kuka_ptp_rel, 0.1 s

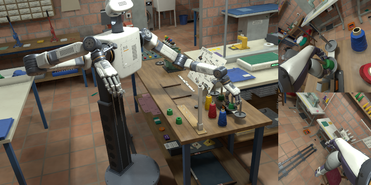R joints 65 110 -38 135 -91 79 -132, 359 -420 475, 0 -1 -100, 96 -29 0, 96, tips 15 -12 123, 21 106 124, 4 106 125, -13 107 122, -28 104 102. L joints 34 36 -30 68 45 -52 -2, 661 353 91, 0 2 -100, -98 18 0, 37, tips 15 -19 124, 24 -70 126, 6 -71 126, -10 -43 56, -22 -42 51. Torso joints 829. Base. Camera 1143 -1187 976, -57 69 -44, 80 59 -10

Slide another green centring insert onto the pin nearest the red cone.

R: PTP_REL {A1 -0.04, A2 -0.07, A3 0.03, A4 -0.02, A5 -0.04, A6 0.03, A7 0.03}
L: PTP_REL {A1 0.56, A2 0.94, A3 0.40, A4 2.27, A5 0.17, A6 -2.29, A7 1.01}
L: GRIP(52.9)
L: SET_thumb({thumb_x 0.0, thumb_y -3.0, thumb_z 0.0})
L: SET_middle({middle_x 0.0, middle_y 1.5, middle_z 0.0})
L: SET_ring({ring_x 0.0, ring_y -1.0, ring_z 0.0})
L: SET_little({little_x 0.0, little_y 0.0, little_z -1.0})
